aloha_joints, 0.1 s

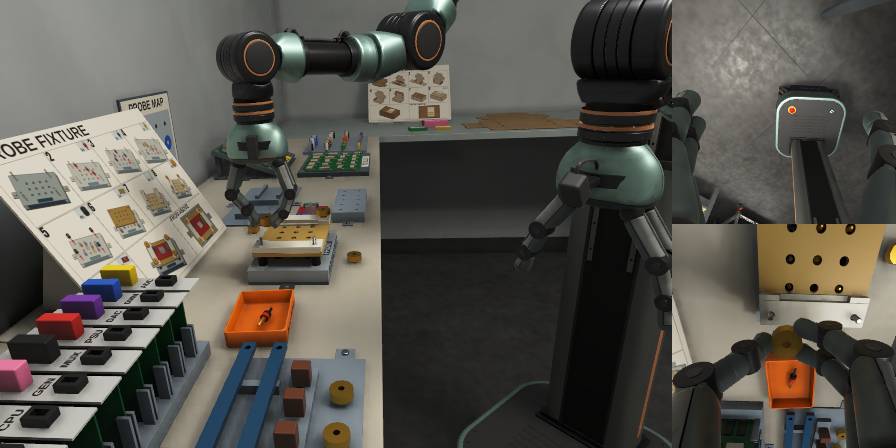R joints 40 2 53 1 -93 -143, 618 -254 113, 0 0 -100, -79 61 0, 15, tips 0 -16 145, 12 15 146, -12 15 146. L joints 13 -10 94 -10 -106 89, 484 183 114, 0 0 -100, 0 -100 0, 126, tips 0 75 145, 12 -74 147, -12 -74 147. Torso joints 880. Base. Camera 941 364 348, -56 -75 -35, -79 61 -5
[0.226, -0.166, 1.634, -0.169, -1.858, 1.560, 1.00, 0.000, 0.075, 0.145, 0.012, -0.074, 0.147, -0.012, -0.074, 0.147, 0.696, 0.029, 0.927, 0.021, -1.623, -2.500, 0.12, 0.000, -0.016, 0.145, 0.012, 0.015, 0.146, -0.012, 0.015, 0.146, 0.880, 0.000, 0.000, 0.000]

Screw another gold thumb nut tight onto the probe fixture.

[0.226, -0.166, 1.634, -0.168, -1.858, 1.560, 1.00, 0.000, 0.075, 0.145, 0.012, -0.074, 0.147, -0.012, -0.074, 0.147, 0.726, 0.050, 0.840, 0.035, -1.566, -2.855, 0.00, 0.000, -0.003, 0.139, 0.012, 0.005, 0.142, -0.012, 0.005, 0.143, 0.880, 0.000, 0.000, 0.000]
